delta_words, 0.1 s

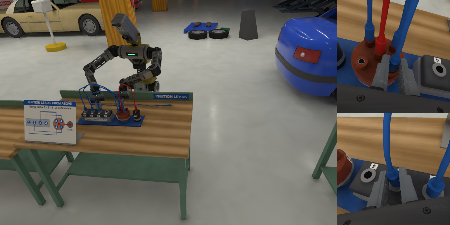R -609 903 1476, 28 51 -82, -94 -1 -33, 18. L -442 890 1481, -10 55 -83, -99 0 13, 15. Base. Camera 1013, -3 55 83, 100 6 0

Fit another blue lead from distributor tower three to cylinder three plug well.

R right 1 down 18 near 2 tipaway 1 close 18 L down 16 near 2 tipaway 2 close 15 B500500500
